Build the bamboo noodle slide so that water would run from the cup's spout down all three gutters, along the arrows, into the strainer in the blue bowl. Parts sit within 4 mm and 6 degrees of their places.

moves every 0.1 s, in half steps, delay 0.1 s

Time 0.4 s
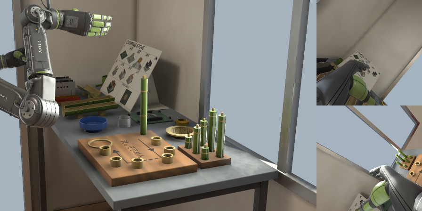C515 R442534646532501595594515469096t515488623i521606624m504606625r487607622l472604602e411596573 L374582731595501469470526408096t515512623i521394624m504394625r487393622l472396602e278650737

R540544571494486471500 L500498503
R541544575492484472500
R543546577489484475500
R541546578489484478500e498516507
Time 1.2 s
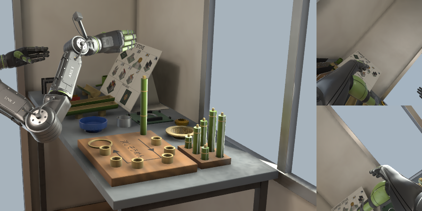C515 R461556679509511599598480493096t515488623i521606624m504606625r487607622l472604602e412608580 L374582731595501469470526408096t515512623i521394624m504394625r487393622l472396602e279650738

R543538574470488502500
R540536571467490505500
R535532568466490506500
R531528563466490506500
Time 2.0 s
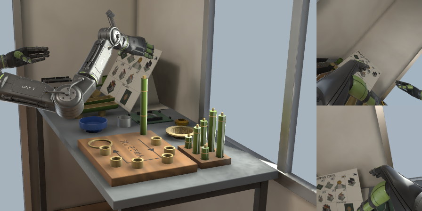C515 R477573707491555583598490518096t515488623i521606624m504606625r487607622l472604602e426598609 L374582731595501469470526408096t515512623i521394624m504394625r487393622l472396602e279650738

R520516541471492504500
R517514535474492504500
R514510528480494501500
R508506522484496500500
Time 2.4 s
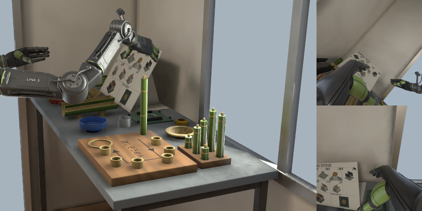C515 R481579715483570569597498526096t515488623i521606624m504606625r487607622l472604602e427590625 L375582731595501469470526408096t515512623i521394624m504394625r487393622l472396602e279650738

R503504513490498501500
R500500506
hold
R499496498
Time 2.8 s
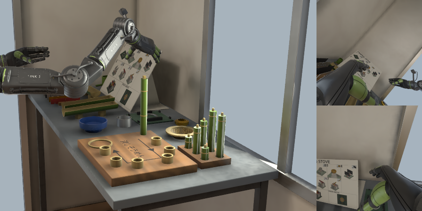C515 R482580718482574564596500527096t515488623i521606624m504606625r487607622l472604602e427586631 L374582731595501469470526408096t515512623i521394624m504394625r487393622l472396602e279650738

hold
B500498500
B498492499
B496484498
B495475497
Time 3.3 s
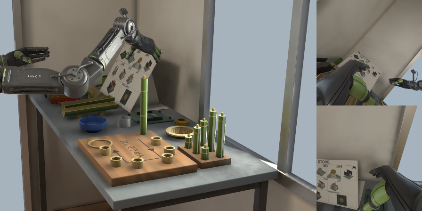C515 R483580717482575564596500527096t515488623i521606624m504606625r487607622l472604602e428586630 L375582731595501469470526408096t515512623i521394624m504394625r487393622l472396602e279650736

B494468496
B492462495
B490455494
B489450494
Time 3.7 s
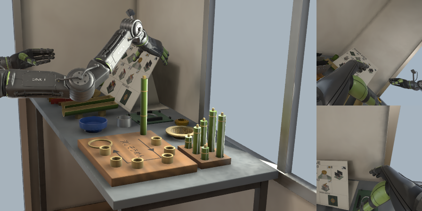C515 R492580703483574565597500526096t515488623i521606624m504606625r487607622l472604602e435587617 L384582718595501468469526409096t515512623i521394624m504394625r487393622l472396602e288650725

B488445493
B488442492
B487438492
B487436492
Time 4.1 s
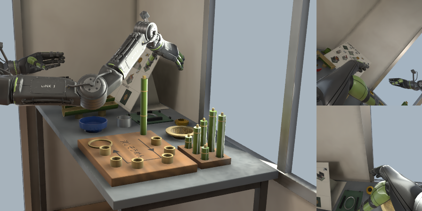C515 R506580678484574565597500524096t515488623i521606624m504606625r487607622l472604602e448587593 L398582696594501466467526409096t515512623i521394624m504394625r487393622l472396602e303650705

B486436492
B486436492
B487437492
B487439492
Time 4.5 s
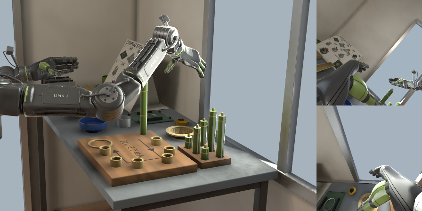C515 R523580649486574565598500521096t515488623i521606624m504606625r487607622l472604602e462587566 L416582669593501464465526410096t515512623i521394624m504394625r487393622l472396602e320650681

B488442493
B489447494
B490452494
B490457494
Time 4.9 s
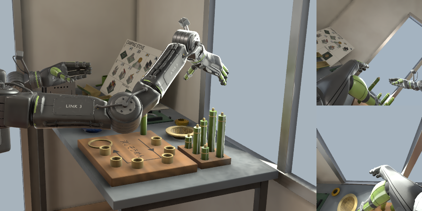C515 R537580622487574566598500519096t515488623i521606624m504606625r487607622l472604602e475586540 L431582644592501462463526411096t515512623i521394624m504394625r487393622l472396602e335650659

B492464495
B494470496
B496478498
B497486499
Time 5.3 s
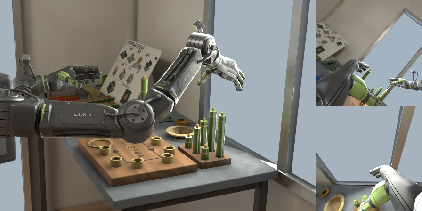C515 R546580604488574566598500518096t515488623i521606624m504606625r487607622l472604602e482586523 L440582628592501460461526412096t515512623i521394624m504394625r487393622l472396602e345650644

B498494499
hold
hold
hold
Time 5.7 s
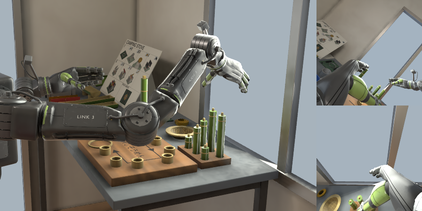C515 R548580600488574566598500517096t515488623i521606624m504606625r487607622l472604602e484586520 L442582625592501460461526412096t515512623i521394624m504394625r487393622l472396602e347650641

hold
hold
hold
hold
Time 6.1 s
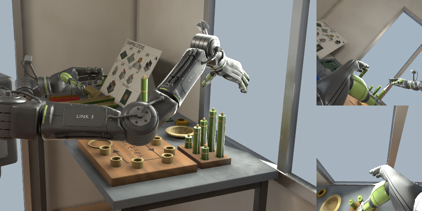C515 R548580600488574566598500517096t515488623i521606624m504606625r487607622l472604602e484587519 L442582625592501460461526412096t515512623i521394624m504394625r487393622l472396602e347650641

hold
hold
Ri501500500m501500500r500484501l500495502
Ri502500500r500456492l502471507
Rm502500500r502438465l506442491
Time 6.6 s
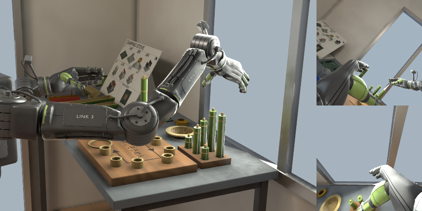C515 R548580600488574566598500517096t515488623i522605624m504606625r487597623l472601604e484587519 L442582625592501460461526412096t515512623i521394624m504394625r487393622l472396602e347650640

Ri502500500r503452448l507441463
Rr502478457l505466455
Rl501493468
Rr500500495l500501489
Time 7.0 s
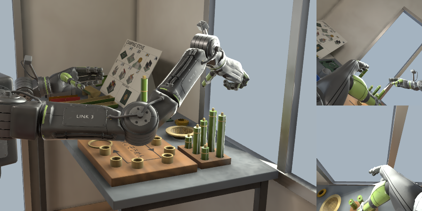C515 R548580600488574566598500517096t515488623i524605624m506606625r490540572l479538568e484587519 L442582625592501460461526412096t515512623i521394624m504394625r487393622l472396602e347650640

R497498500t500503501i500496501m500496500r500500496l500501494 L497498503
R497506500t500512501i500485501m500488500 L491500521501500507500
R497516500m500488500 L484504546503502519500
R497522500t500513500i500489500m500488500 L475506569505504527500
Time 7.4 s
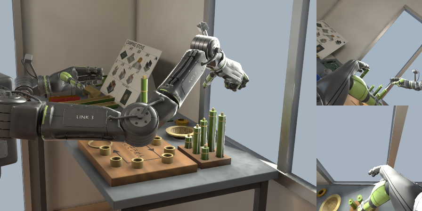C515 R548582600488574566598500517087t515495625i524595626m506599625r490540567l478539560e484587519 L441582628591505460460525412096t515512623i521394624m504394625r487393622l472396602e346649643

R497526500t500511500i500489500m500488500 L468506586506504532500
R497530500t500513500i500488500m500488500 L461506589506504534500e420408591
R497530500t500514500i500489500m500488500 L455506586506504537500
R497526500t500511500i500495500m500489500 L450506580506504537500
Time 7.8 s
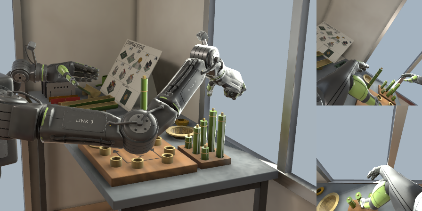C515 R548588600489574566599500517058t515510624i524581626m506584625r490540566l478539559e484591517 L434585646586529458452518414096t515512623i521394624m504394625r487393622l472396602e332633662

R499524498t500503500i500495500m500495500 L443506575507504536500
R499522498t500502500m500496500 L440508568507504536500
R499520498t500499500i500499500m500499500 L439506564509504535500
R499514498t500506499i500497499m500496499r500501499 L439506555509504532500
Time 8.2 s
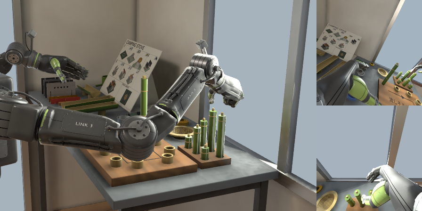C515 R548594600489574566599500517044t515517624i524575626m506576625r490540566l478539559e483595516 L421588662573553458446508416096t515512623i521394624m504394625r487393622l472396602e315614671

R499510498t500501500i500498500m500499500r500501500 L446504544506504529500
R499508498t500508499i499495499m500496499r500500499l501500499 L455504534504504523500
R499506498t500500501i500501500m500501500r500500501l501500500 L466502524504502517500
R499504498 L479502513504500510500
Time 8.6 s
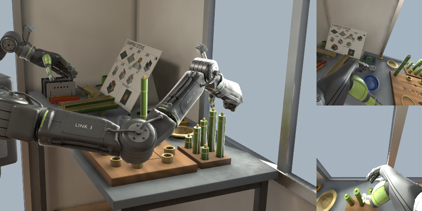C515 R548597600489574566599500517036t515522624i523572625m506573625r490540566l479539559e483597515 L410590672560568459443501418096t515512623i521394624m504394625r487393622l472396602e305604672

L491500502
Rt500499500
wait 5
R497496497 L499496498
hold
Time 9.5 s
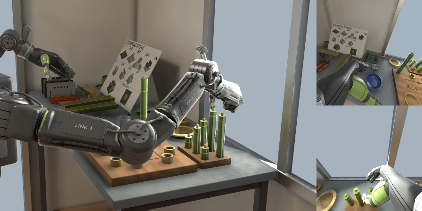C515 R548597600489574566599500517040t515520625i524574625m506574625r490540567l479539559e483597515 L408590673558571459443500418096t515512623i521394624m504394625r487393622l472396602e303602671

hold
hold
R503514492
R508532485
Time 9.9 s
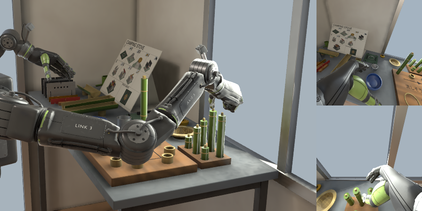C515 R548597600489574566599500517040t515520625i524574625m506574625r490540567l479539559e483597514 L408590673558571459443500418096t515512623i521394624m504394625r487393622l472396602e304602671

R507542486
R502544493
R499536498
R497526500
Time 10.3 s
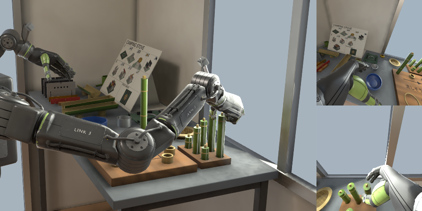C515 R549607598489574566599500517040t515520625i524574625m506574625r490540567l479539559e482601512 L408590673558571459443500418096t515512623i521394624m504394625r487393622l472396602e304602671

R499512498
hold
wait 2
Rt501510500i498496501m498496501
hold
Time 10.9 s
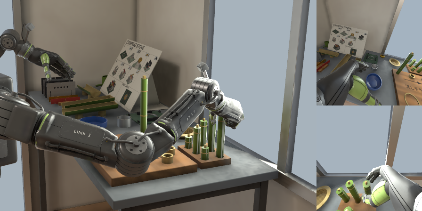C515 R549610598489574566599500517040t515520625i524574625m506574625r490540567l479539559e481603511 L408590673558571459443500418096t515512623i521394624m504394625r487393622l472396602e304602671

Rm498496501
Ri499496501m499496501
Ri499496500m500495500
Ri500495500m500495500
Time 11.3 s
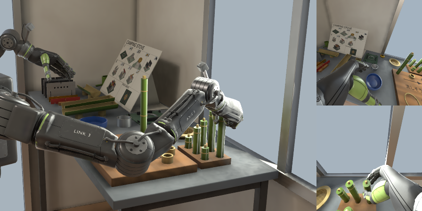C515 R549610598489574566599500517026t516529625i522570626m504570626r490540567l479539559e481603511 L408590673558571459443500418096t515512623i521394624m504394625r487393622l472396602e304602671

Ri500493499m500494499
Ri500494499m500495499
Rt500501499i499493498
Rt500503499i499492498
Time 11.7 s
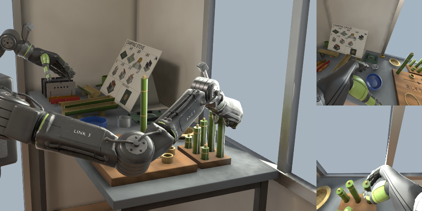C515 R549609598489574566599500517020t516528625i521564626m504563626r490540567l479539559e481603511 L408590673558571459443500418096t515512623i521394624m504394625r487393622l472396602e304602671

Rt500506499i499492498m501497500
Rt500509498
R499494498t501512498i500493498m500499500
R499480498t501514497
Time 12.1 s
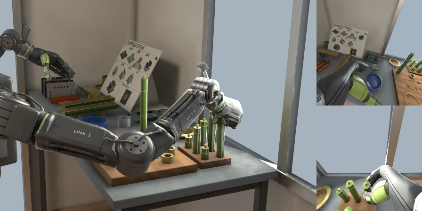C515 R549609598489574566599500517019t516527625i521561626m504561626r490540567l479539559e481603511 L408590673558571459443500418096t515512623i521394624m504394625r487393622l472396602e304602671

R499460498
R499438498500498500500
R499420498500494500500e510454518
R496404498500490500500e510444523
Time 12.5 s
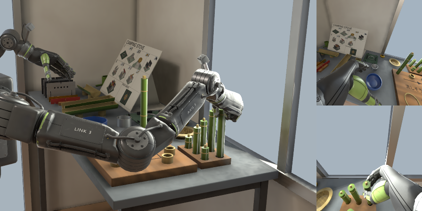C515 R549602598488574566598500518018t515529625i521562626m504562626r490540567l479539559e482600513 L408590673558571459443500418096t515512623i521394624m504394625r487393622l472396602e304602671

R492398499500488500500e509438529
R476402502500486500500
R456412504499486498500
R428440509499484498500
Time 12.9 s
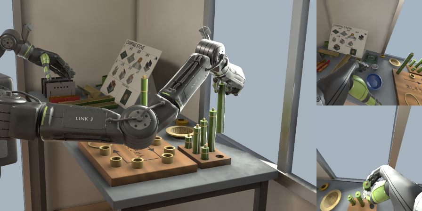C515 R547581598482574564596500526018t515529625i521562626m504562626r490540567l479539559e484587518 L408590673558571459443500418096t515512623i521394624m504394625r487393622l472396602e304602671

R410466512500482500500
R403488513498480501500
R400498515498478501500
R401510520498478501500
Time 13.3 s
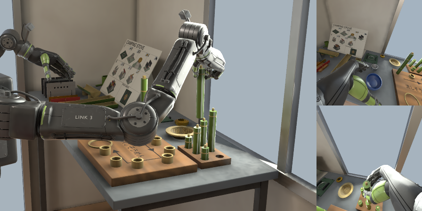C515 R528572601474575561592500539018t515529625i521562626m504562626r490540567l479539559e484587516 L408590673558571459443500418096t515512623i521394624m504394625r487393622l472396602e304602671

R406518529500480500500e498524494
R416534541500480500500e497528505
R433548550498480501500e496532517
R451556553498482501500e496530522
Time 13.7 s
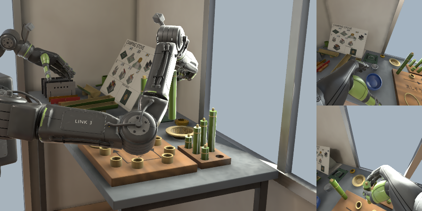C515 R508576607466576556585500553018t515529625i521562626m504562626r490540567l479539559e484592515 L408590673558571459443500418096t515512623i521394624m504394625r487393622l472396602e304602671

R467554550500486500500
R477546541500488500500
R482540531500490500500
R489528518
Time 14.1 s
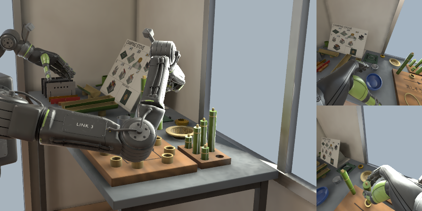C515 R499589618459576551578501562018t515529625i521562626m504562626r490540567l479539559e483598521 L408590673558571459443500418096t515512623i521394624m504394625r487393622l472396602e303601671

R492520509
R495510504
R498504501
hold
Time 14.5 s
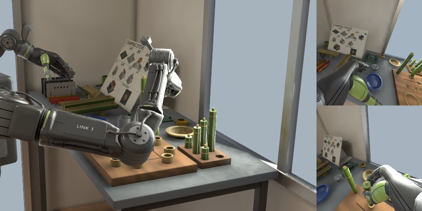C515 R497594622458576550577501564018t515529625i521562626m504562626r490540567l479539559e482601522 L408590673558571459443500418096t515512623i521394624m504394625r487393622l472396602e303601671

R500500497500498500500
hold
hold
R499496498
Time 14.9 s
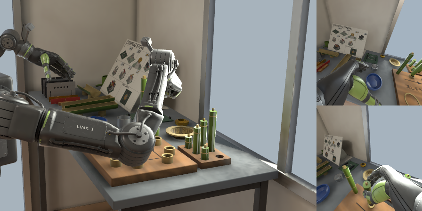C515 R497594622458576550577501564018t515529625i521562626m504562626r490540567l479539559e482601522 L408590673558571459443500418096t515512623i521394624m504394625r487393622l472396602e303601671

hold
R500498497
R505500496497502503500
R508502493494502502500
R505508496496500501500
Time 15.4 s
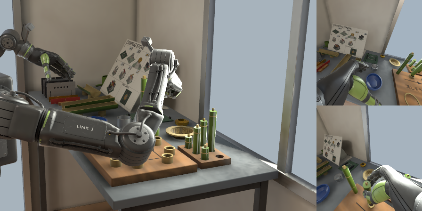C515 R498595622457576549577502564018t515529625i521562626m504562626r490540567l479539559e482601522 L408590673558571459443500418096t515512623i521394624m504394625r487393622l472396602e303601671

R500512497
R499516498
R500516497
R500508497
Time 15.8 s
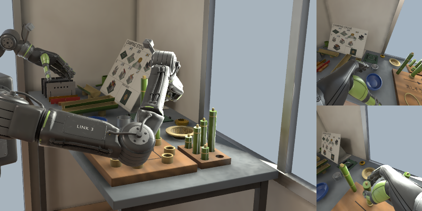C515 R498598621457577547577504564018t515529625i521562626m504562626r490540567l479539559e482602522 L408590673558571459443500418096t515512623i521394624m504394625r487393622l472396602e303601671

hold
R499498498
hold
R499500498
R499506498
R499512498
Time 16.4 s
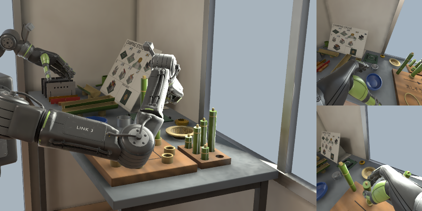C515 R498599621457577547577504564018t515529625i521562626m504562626r490540567l479539559e481603522 L408590673558571459443500418096t515512623i521394624m504394625r487393622l472396602e303601671

R500514497
R500512497
hold
R499502498
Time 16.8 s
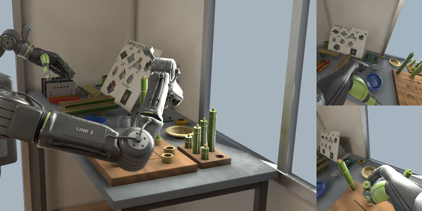C515 R498602621457577548577504564018t516529625i521562626m504562626r490540567l479539559e481604521 L408590673558571459443500418096t515512623i521394624m504394625r487393622l472396602e303601671

R499502498
hold
Rt499501500i500499500m500499500
hold
Rt500499500i500501500m500501500
Rt500498500i500503500m500504500
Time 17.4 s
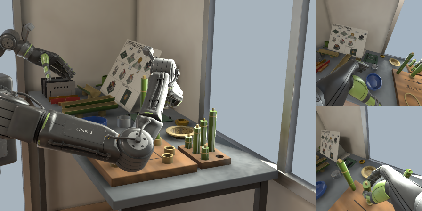C515 R498602621457577548577503564020t516528625i521563626m504562626r490540567l479539559e481604521 L408590673558571459443500418096t515512623i521394624m504394625r487393622l472396602e304602671

R500496497t500496500i499505500m499506500
R502478496t500489499i500512499m501512499
R509460495t500493499i501509499m502509499
R531454489500504500500i502506499
